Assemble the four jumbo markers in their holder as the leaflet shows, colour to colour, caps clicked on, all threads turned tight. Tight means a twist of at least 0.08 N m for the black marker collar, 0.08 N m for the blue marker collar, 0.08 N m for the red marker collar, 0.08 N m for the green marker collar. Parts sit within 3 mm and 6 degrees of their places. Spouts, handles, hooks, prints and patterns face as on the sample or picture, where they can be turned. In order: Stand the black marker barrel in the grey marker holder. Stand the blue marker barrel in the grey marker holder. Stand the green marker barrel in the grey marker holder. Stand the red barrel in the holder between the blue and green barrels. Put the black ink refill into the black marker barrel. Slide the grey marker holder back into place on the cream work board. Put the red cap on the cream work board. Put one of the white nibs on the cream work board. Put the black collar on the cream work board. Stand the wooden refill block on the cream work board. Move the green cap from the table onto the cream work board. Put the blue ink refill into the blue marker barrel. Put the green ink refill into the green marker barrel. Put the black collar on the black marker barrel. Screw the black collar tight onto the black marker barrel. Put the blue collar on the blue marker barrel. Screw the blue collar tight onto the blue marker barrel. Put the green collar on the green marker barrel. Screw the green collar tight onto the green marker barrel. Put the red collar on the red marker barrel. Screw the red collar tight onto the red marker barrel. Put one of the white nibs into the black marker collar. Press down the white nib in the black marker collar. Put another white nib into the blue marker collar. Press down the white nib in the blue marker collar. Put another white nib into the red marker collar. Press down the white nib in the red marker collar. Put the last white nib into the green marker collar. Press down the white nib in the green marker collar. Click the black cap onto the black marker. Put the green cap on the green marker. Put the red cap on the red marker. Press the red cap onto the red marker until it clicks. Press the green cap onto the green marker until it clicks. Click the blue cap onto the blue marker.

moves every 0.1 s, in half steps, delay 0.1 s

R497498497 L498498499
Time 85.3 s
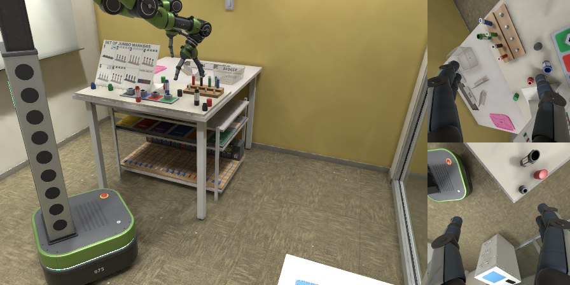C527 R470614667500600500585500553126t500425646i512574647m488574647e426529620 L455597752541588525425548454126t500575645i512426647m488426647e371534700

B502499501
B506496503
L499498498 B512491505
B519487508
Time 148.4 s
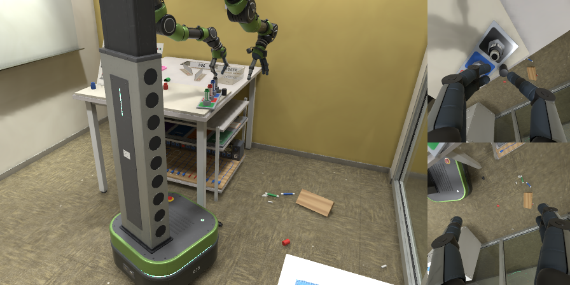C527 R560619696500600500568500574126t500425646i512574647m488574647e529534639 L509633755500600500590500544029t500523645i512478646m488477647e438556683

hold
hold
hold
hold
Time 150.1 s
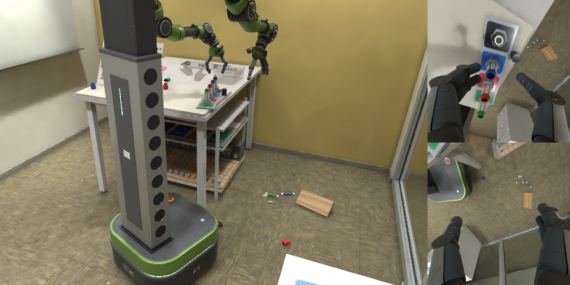C527 R560619695500600500568500574126t500425646i512574647m488574647e529534639 L504629746500600501600500495061t500540645i512462646m488462647e433558680

L483512467498548501500
L486516473500544500500
L491516482500536500500
L495518489500526500500
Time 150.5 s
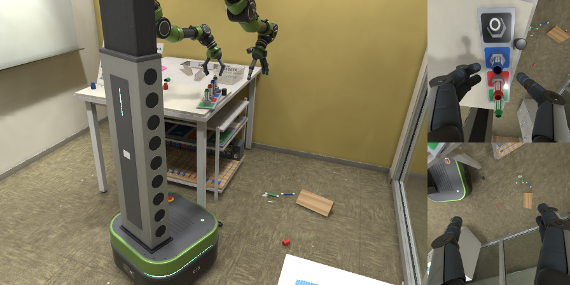C527 R559619695500600500568500574126t500425646i512574647m488574647e529534639 L501631741500600500595500468061t500540645i512462646m488462647e432559679

L496512495500516500500
L499506496
hold
hold
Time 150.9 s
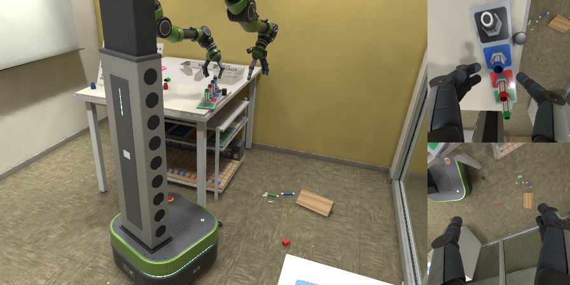C527 R560619696500600500568500574126t500425646i512574647m488574647e529534639 L500633739500600500590500457061t500540645i512462646m488462647e432558680

hold
L499520498
L498542499
L498564499
L498574499
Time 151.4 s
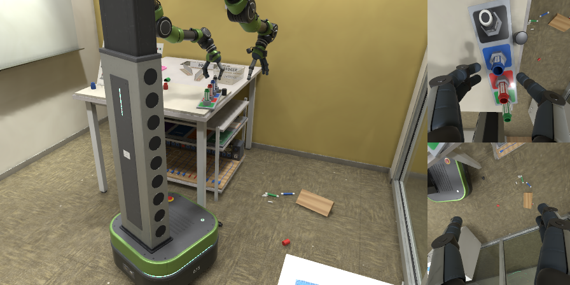C527 R559619695500600500568500574126t500425646i512574647m488574647e529534639 L500636739500600500590500457061t500540645i512462646m488462647e433558681

L499582498500500500500
L499582496
L499574498
L499562496
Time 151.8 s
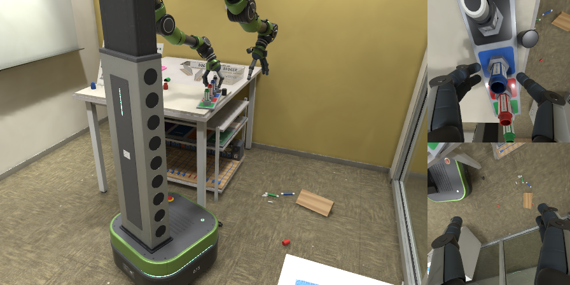C527 R560619696500600500568500574126t500425646i512574647m488574647e529534639 L500649739500600500590500457061t500540645i512462646m488462647e437555686

L497540497
hold
hold
hold
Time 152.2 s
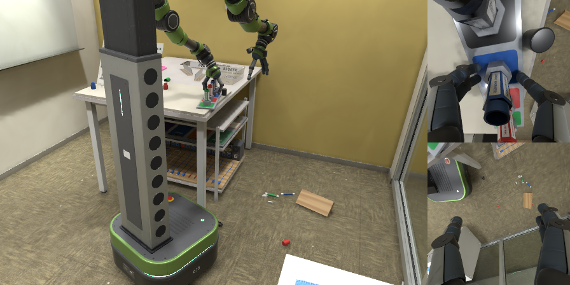C527 R560619696500600500568500574126t500425646i512574647m488574647e529534639 L500658739500600500590500457061t500540645i512462646m488462647e441552691

L499498498
hold
hold
hold
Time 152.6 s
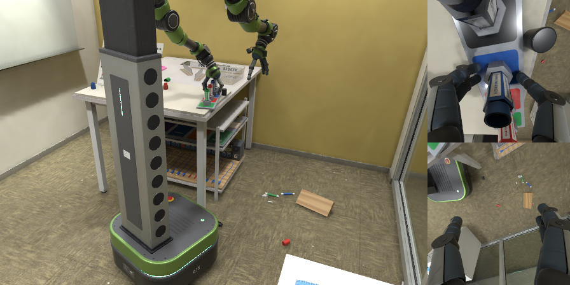C527 R559619695500600500568500574126t500425646i512574647m488574647e529534639 L500658739500600500590500457061t500540645i512462646m488462647e441552691

Lt500495500i500505500m500505500
hold
Lt500495500m500505500
Lt500495500i500505500m500505500
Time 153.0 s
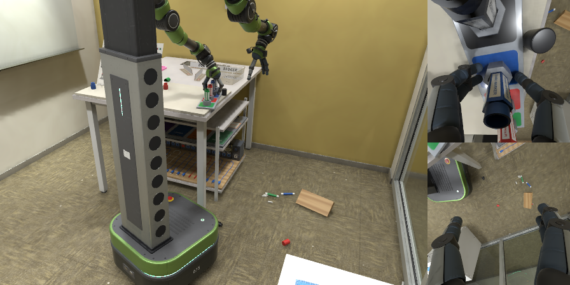C527 R560619696500600500568500574126t500425646i512574647m488574647e529534639 L500658739500600500590500457054t500536645i512465646m488465647e441552691

Lt500495500i500505500m500505500
Lt500495500m500505500
Lt500495500i500505500m500505500
Lt500495500i500504500m500501500
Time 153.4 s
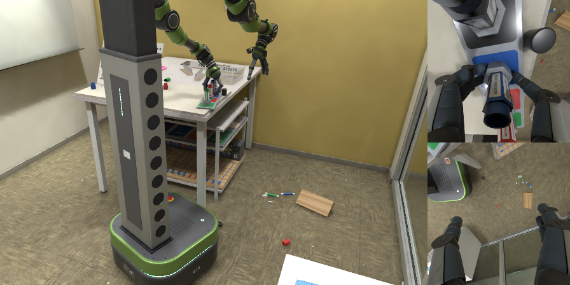C527 R560619695500600500568500574126t500425646i512574647m488574647e529534639 L500658739500600500590500457044t500531645i512470646m488469647e441552691

Lt500495500i500504500
Lt500501500i500504500
Lt500499500i500500501m500502500
Lt500488496i500509498m500511497
Lt500475491i500517495m500520495
Lt500468486i500525491m500526492
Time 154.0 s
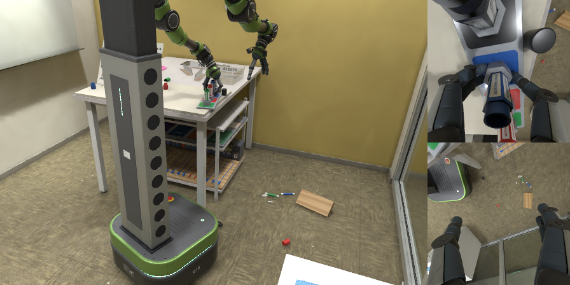C527 R560619695500600500568500574126t500425646i512574647m488574647e529534639 L500658739500600500590500457039t500528645i512473647m488470647e441552691

L495496497
L484496496i500525491m500525492
L471494491500496500500
L455494487500492500500i500524491m500523492
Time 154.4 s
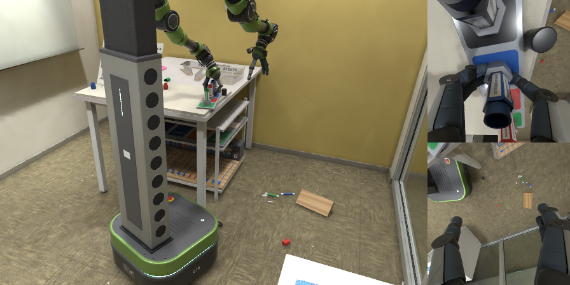C527 R560619696500600500568500573126t500425646i512574647m488574647e529534639 L500658739500600500590500457035t500526645i512475646m488473646e441552691

L439496483500484500500i500522492
L428496478500476500500
L420496474498466501500
L418496473498460501500
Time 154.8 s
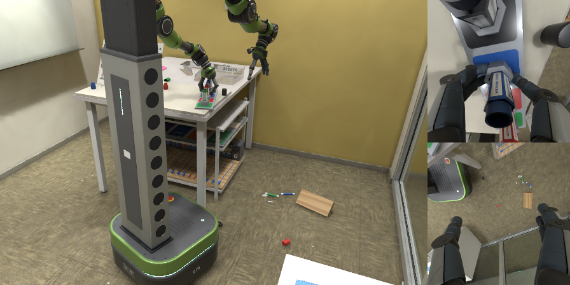C527 R560620696500600500568500574126t500425646i512574647m488574647e529534638 L492658738500600500594500466035t500527645i512475646m488474646e433557684

L420496472500456500500
L422494474500454500500
L429494474500454500500
L435496476500458500500
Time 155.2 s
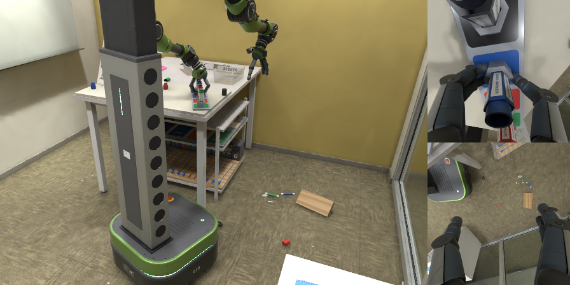C527 R559619696500600500568500574126t500425646i512574647m488574647e529534639 L479658735500600500599500489035t500527645i512475646m488474646e423562672

L444496478500462500500
L453496480500468500500i500523491m500520493
L464496483500476500500
L476496488500484500500
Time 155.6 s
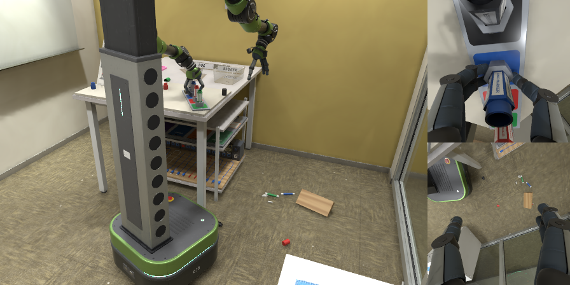C527 R560619696500600500568500573126t500425646i512574647m488574647e529534639 L471658733500600500600500508034t500527645i512476646m488476646e417564663

hold
Lm500518494
hold
hold
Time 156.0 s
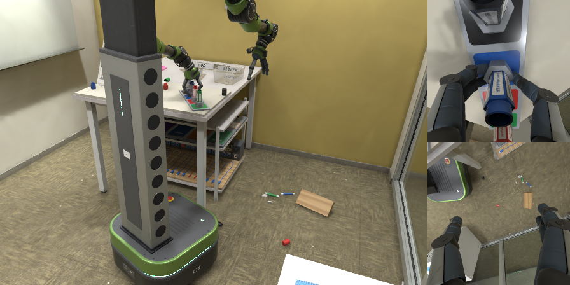C527 R560619696500600500568500574126t500425646i512574647m488574647e529534639 L470658732500600500599500512034t500527645i512475646m488476645e415564661

L486496494500490500500
L478496489500482500500
L465496485500474500500
L453496482500468500500
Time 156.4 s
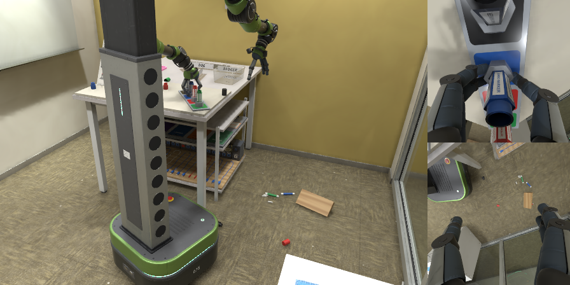C527 R560620696500600500568500574126t500425646i512574647m488574647e529534639 L468658732500600500599500516034t500527645i512476646m488477645e415564660

L440496479500460500500
L431496475500454500500m500516495
L425496475500448500500
L421496476500446500500
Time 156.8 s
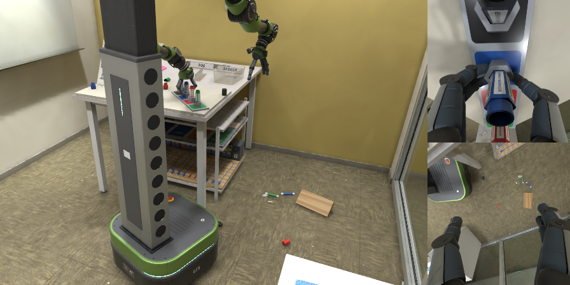C527 R560619696500600500568500573126t500425646i512574647m488574647e529534639 L460658729500600500594500535034t500528645i512476646m488477645e411564653

L417496477500446500500
L414496480500446500500
L410496483500446500500
L407496486500448500500
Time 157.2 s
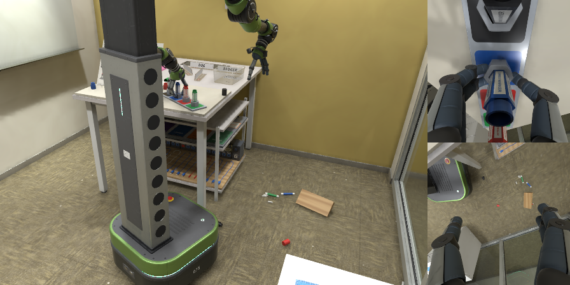C527 R560619695500600500568500574126t500425646i512574647m488574647e529534639 L448658725500600499581500559034t500527645i512475646m488477645e408563643

L409496492502454499500
L408496496502458501500
L408496505502468501500
L407496509501478502500
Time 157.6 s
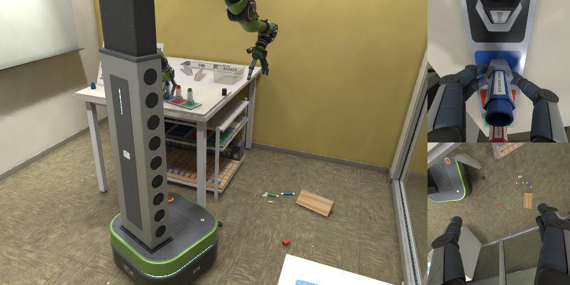C527 R560619695500600500568500574126t500425646i512574647m488574647e529534639 L434658724500600500566500575034t500527645i512475646m488477645e408562636

L407496515
L407496517
L406496522502494501500t500468486i500524491
L407496525
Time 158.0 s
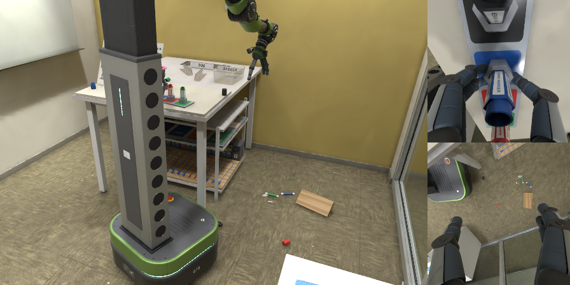C527 R560619695500600500568500574126t500425646i512574647m488574647e529534639 L420658726500600499561501579034t500527645i512475646m488477645e413562636

L410496527
L412496528
L418496527
L426496526
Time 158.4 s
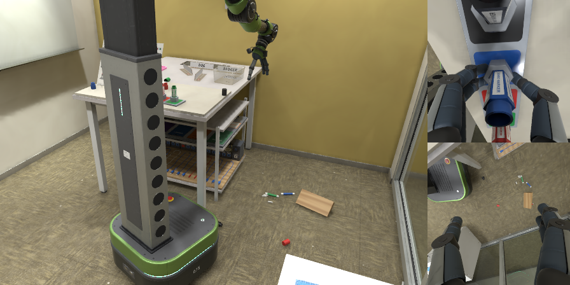C527 R560619695500600500568500574126t500425646i512574647m488574647e529534639 L407658730500600499560500580034t500527645i512475646m488477645e415563641

L438496523
L449496518
L464496514
hold
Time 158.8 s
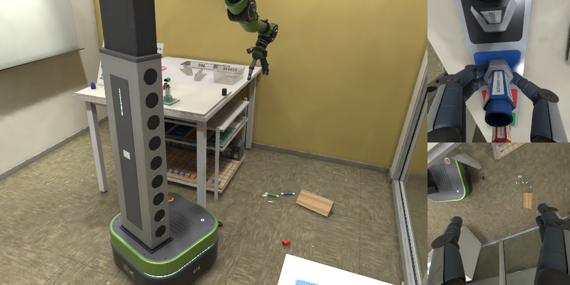C527 R560619695500600500568500574126t500425646i512574647m488574647e529534639 L399658733500600499560500580034t500527645i512475646m488477645e415564647

hold
hold
hold
hold
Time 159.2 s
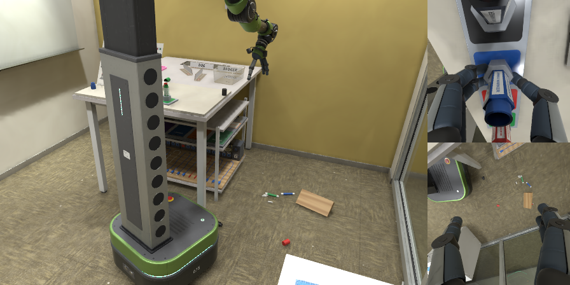C527 R560619695500600500568500574126t500425646i512574647m488574647e529534639 L397658734500600499560501580034t500527644i512475646m488477645e415564648

R508502498507502494500t500508500i500492500m500492500 L496496501500500500500t500483495i500513496m500508498
R520506497515502488500t500512500i500488500m500488500 L499496498t500501500i500501500m500501500
R535512490523504479500t500511500i500489500m500489500 L501496496t500502500i500499500m500499500
R546512479530504473500t500510499i500490499m500490499 L501496496t500503500i500498500m500498500
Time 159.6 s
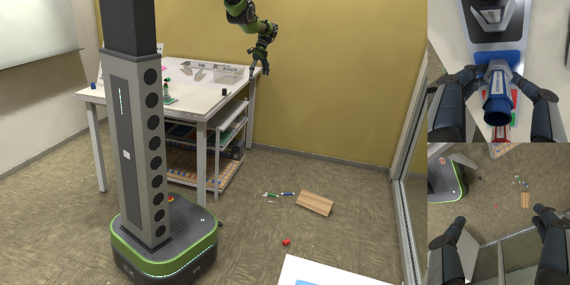C527 R562620696504600504568494573114t500434646i512564647m488564647e528536637 L397658734500600499560501580036t500528645i512473646m488476646e414564648

R554508448529504469500t500511500i500489500m500489500 Lt500503500i500497500m500496500
R559504413526502466500t500511500i500489500m500489500 L501494498t500508500i500492500m500489500
R557498383518500466500t500503500i500498500m500498500 L501478498t500511500i500489500m500486500
R552494365510498468500t500516500i500488500m500488500 L501456498t500508500
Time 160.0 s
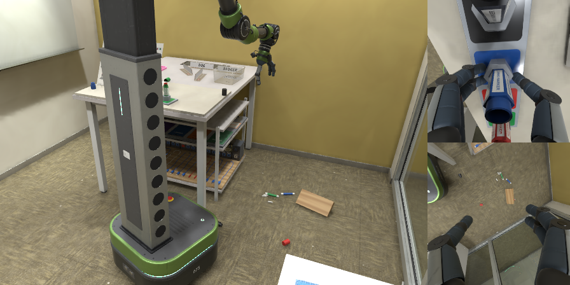C527 R571622687521596519567472569090t500446646i512553647m488553647e522549622 L397658734500600499560501580047t500534645i512469646m488470646e415564648

R544492359503498472500t500504500i500496500m500496500 L499434498
R539492356497498476500t500514500i500489500m500489500 L499416498
R533494356492498477500t500497500i500501500m500501500 L499394498t500501501m500499501
R528494353488498480500 L501380498500502500500
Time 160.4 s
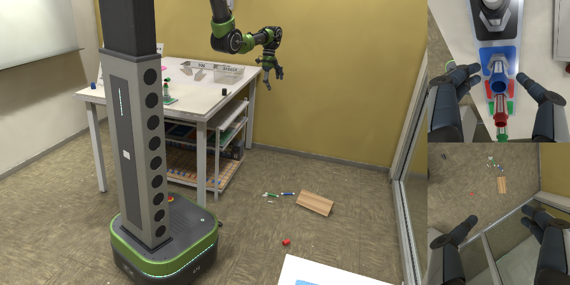C527 R578621664535591521560461569072t500456646i512545647m488545647e513559602 L397647734500600500560500580061t500539645i512461646m488461646e416564644

R524494352487498483500 L506388498500514500500
R519492352486500485500 L512406497500528500500
R514492353484500488500 L522430496500540500500
R509494352483502490500 L534446495500546500500
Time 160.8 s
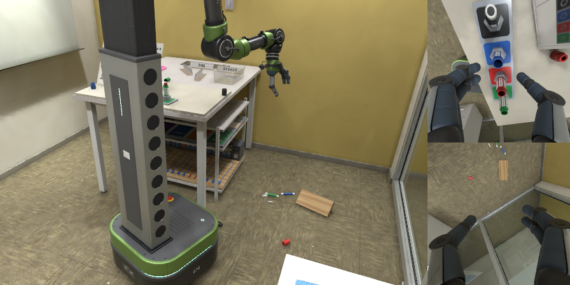C527 R582620640543589515556460573080t500451646i512548647m488548647e504563589 L399629734500600500567500574063t500540646i512461646m488461647e417563640

R503494354482502495500 L544458494499548498500
R499496353482504497500 L554464491498548499500
R497496354482506497500 L561470487499550498500
R493496353483506498500 L568474483500550500500
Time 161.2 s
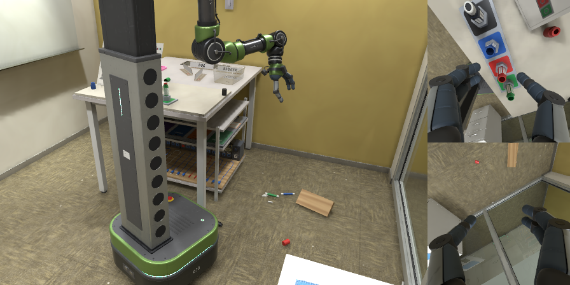C527 R583619616546589507555465576080t500451646i512548647m488548647e495564581 L406622733500600500584501554063t500540646i512461646m488461647e416563641

R490496351484508500500 L571478478500550500500
R486498352484508500500 L574482475500550500500
R484500353484510502500 L578484474499550498500
R483500353486510502500 L579486472499550498500
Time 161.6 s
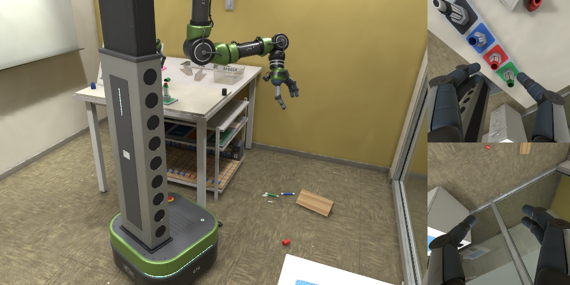C527 R581618592546589497558472576080t500451646i512548647m488548647e486564577 L418619729499600500596501528063t500540646i512461646m488461647e414563639

R479500356488512503500 L583488469499550498500
R477502365491512505500 L584490465499548498500
R479502385493512506500 L584492460499548498500
R483504409495510505500 L584494458499548498500
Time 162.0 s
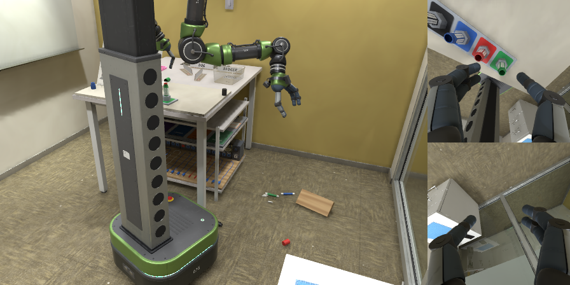C527 R577619568543590489564478574080t500451646i512548647m488548647e479563577 L432617724499600500600501500063t500540646i512461646m488461647e412563638

R488502443 L585494454499550498500
R495502472496504501500 L584496452499550498500
R497500490 L586498449499550498500
L585498448499550498500
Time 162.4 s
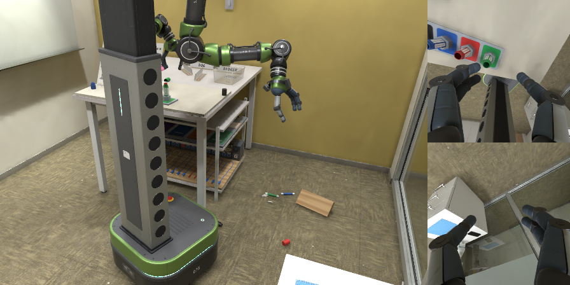C527 R575619559541590486567481572080t500451646i512548647m488548647e478563579 L446616716499600500596501472063t500540646i512461646m488461647e408563638

L584500444499550498500
L584500442499550498500
L585500439499550498500
L584500437498548499500
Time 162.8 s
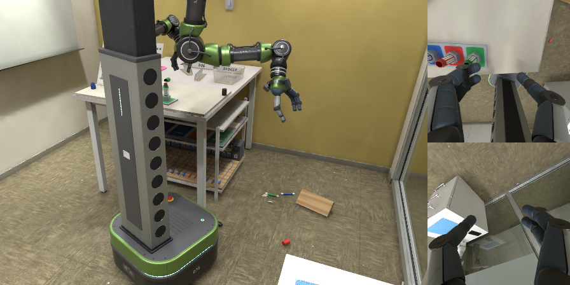C527 R575619559541590485567481572080t500451646i512548647m488548647e478563579 L460616707500600501584501446063t500540646i512461646m488461647e405563640

L583502434498548501500
L583504432498550501500
L582504430499550498500
L582502430499550498500
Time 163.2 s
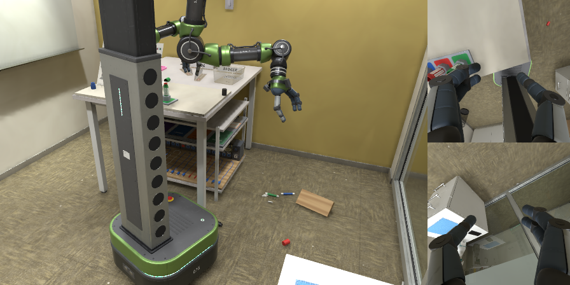C527 R575619559541590485567481572080t500451646i512548647m488548647e478563579 L474617696499600500566501425063t500540646i512461646m488461647e404563645

L582502428499550498500
L580502428498550499500
L580504428498550499500
L578504429498548499500
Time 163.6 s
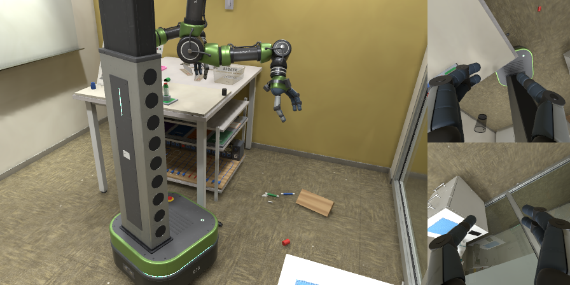C527 R575619559541590486567481572080t500451646i512548647m488548647e478563579 L487617684499600500542501409063t500540646i512461646m488461647e408564651

L577502433499546498500
L572502439499544498500
L561500450499538498500
L548500462498532499500
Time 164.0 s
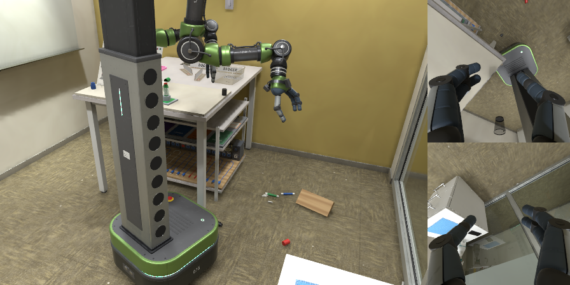C527 R576619559541590486567481572080t500451646i512548647m488548647e478563579 L500618674500600501516501401063t500540646i512461646m488461647e416564656

L529498477
L513498488
L503498495500504500500
hold
